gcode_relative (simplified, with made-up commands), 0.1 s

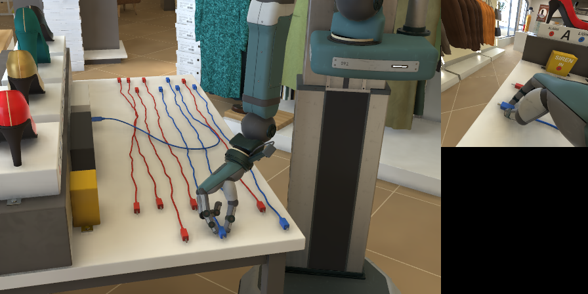R 531 -285 14, 48 18 -86, 35 -94 0, 2, tips 15 33 124, 16 56 125, 6 44 72. Base. Camera 1488 -175 628, -91 -11 -41, -12 99 2

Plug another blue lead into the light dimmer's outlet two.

G91 G1 X-0.7 Y-0.7 Z10.0 A0.0 B0.0 C0.0 S0.0
M100 (middle) 0.0 0.0 -1.1
